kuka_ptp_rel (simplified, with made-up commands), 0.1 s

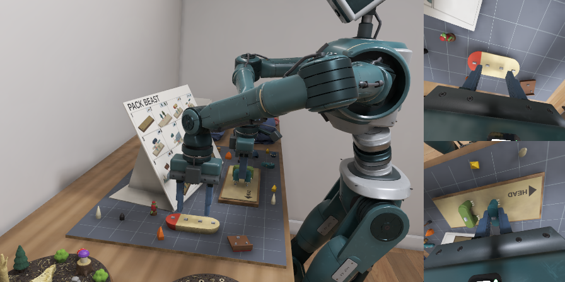R joints 86 -8 -104 90 -93 84 -81, 325 100 65, 0 -13 -99, 0 99 -13, 18. L joints 104 67 -125 105 -90 67 -54, 420 361 61, 0 0 -100, -100 0 0, 53. Torso joints 411. Base. Camera 284 1174 461, 12 -95 -28, -99 -15 7

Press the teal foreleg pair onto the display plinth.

R: PTP_REL {A1 -0.24, A2 0.00, A3 0.06, A4 -0.46, A5 0.17, A6 -0.11, A7 -0.98}
R: GRIP(0.0)
